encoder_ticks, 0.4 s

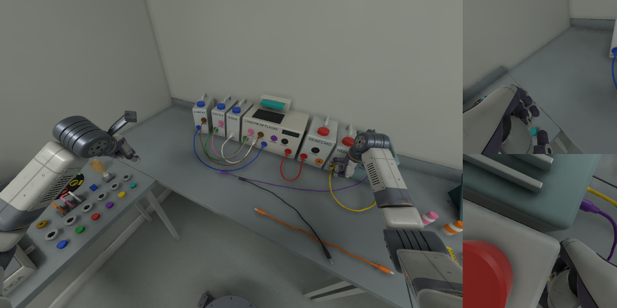R joints 36 39 -7 73 39 -97 126, 623 -461 41, 55 46 -70, -39 -60 -70, 0, tips 14 40 105, 18 63 108, 7 45 63, -10 43 56, -22 41 51. L joints 36 57 -20 123 40 -99 80, 529 340 197, 20 -21 -96, -74 -67 0, 13, tips 17 -27 106, 17 -67 107, 7 -43 74, -10 -40 66, -21 -39 59. Torso joints 714. Base. Head 0 43. Camera 131 0 581, 73 0 -68, 0 -100 0
2456,2489,1973,2881,2490,942,3477,0,14,40,105,18,63,108,7,45,63,-10,43,56,-22,41,51,2453,2699,1820,3451,2502,918,2961,13,17,-27,106,17,-67,107,7,-43,74,-10,-40,66,-21,-39,59,714,0,0,2048,2048,2537

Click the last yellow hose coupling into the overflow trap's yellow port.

2497,2484,1920,2855,2439,929,3475,0,23,66,83,26,28,82,7,45,63,-10,42,56,-21,41,51,2459,2694,1813,3445,2498,916,2959,13,17,-27,106,17,-67,107,7,-44,73,-10,-40,66,-21,-39,59,714,0,0,2048,2048,2537
